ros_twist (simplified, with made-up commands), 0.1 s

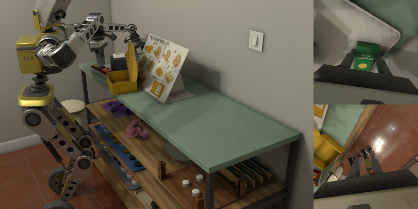R 298 -256 233, 3 0 -100, -34 -94 -1, 30. L 564 483 28, 27 -11 -96, 76 64 14, 59. Base. Camera 332 -1915 751, 12 90 -41, 99 -15 -3

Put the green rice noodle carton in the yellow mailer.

right_twist: {linear: {x: 0.000, y: 0.000, z: 0.000}, angular: {x: 0.00, y: 0.00, z: 0.00}}
right_gripper: {position: 0.030}
left_twist: {linear: {x: 0.000, y: 0.000, z: 0.030}, angular: {x: 0.00, y: 0.00, z: 0.00}}
left_gripper: {position: 0.056}
cmd_vel: {linear: {x: 0.000, y: 0.000}, angular: {z: 0.00}}
